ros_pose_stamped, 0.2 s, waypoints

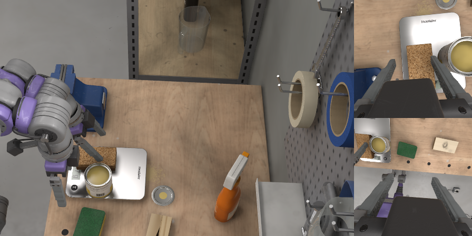R 469 -214 306, 0 0 -100, 0 -100 0, 80. L 508 41 78, 44 0 -90, 0 -100 0, 74. Camera 671 -820 1396, 3 59 -81, 100 2 5
right_pose: {position: {x: 0.4689, y: -0.2139, z: 0.3062}, orientation: {x: -1.000, y: 0.000, z: 0.000, w: 0.000}}
right_gripper: {position: 0.0800}
left_pose: {position: {x: 0.5076, y: 0.0408, z: 0.0776}, orientation: {x: -0.974, y: -0.001, z: -0.225, w: 0.001}}
left_gripper: {position: 0.0740}

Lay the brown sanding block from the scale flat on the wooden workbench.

right_pose: {position: {x: 0.4686, y: -0.2139, z: 0.3064}, orientation: {x: -1.000, y: 0.000, z: 0.000, w: 0.000}}
left_pose: {position: {x: 0.4771, y: 0.0304, z: 0.0726}, orientation: {x: -0.974, y: -0.001, z: -0.225, w: 0.001}}
